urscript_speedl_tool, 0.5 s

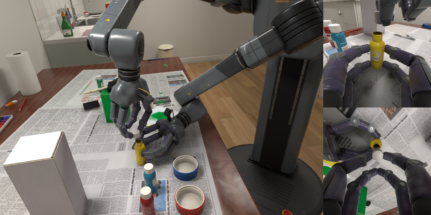R -125 405 592, -11 99 5, -69 -4 -72, 19, tips 22 -18 175, 22 21 175, -22 7 176, -22 -6 176. L -97 500 576, -73 19 -66, -67 0 74, 26, tips 22 22 175, 22 -23 175, -22 -22 175, -22 22 175. Camera 536, -3 49 87, 100 7 0

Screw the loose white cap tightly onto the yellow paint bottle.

speedl(in_tool([0.014, 0.000, 0.012, -0.01, -0.01, 0.00]), a=5) # right
rq_move(247) # right
set_thumb([0.000, 0.000, 0.000]) # right
set_index([0.000, -0.003, -0.003]) # right
set_middle([0.000, 0.000, 0.000]) # right
set_ring([0.000, 0.000, 0.000]) # right
speedl(in_tool([0.000, 0.000, 0.000, 0.00, 0.00, 0.00]), a=5) # left
rq_move(235) # left
set_thumb([0.000, 0.000, 0.000]) # left
set_index([0.000, 0.000, 0.000]) # left
set_middle([0.000, 0.000, 0.000]) # left
set_ring([0.000, 0.000, 0.000]) # left
